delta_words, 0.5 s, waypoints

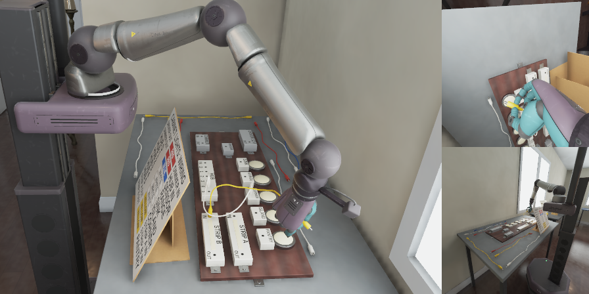R 229 565 730, 40 66 63, -67 69 -29, 0, tips 17 35 106, 18 56 108, 7 45 62, -10 43 56, -22 41 51. Base. Camera 1510, 3 46 89, 100 -6 0

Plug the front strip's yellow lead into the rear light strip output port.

R left 71 up 15 near 81 tipaway 16 cw 35 tipleft 14 close 1t501504497i501496498m500499501r500500500l501499501
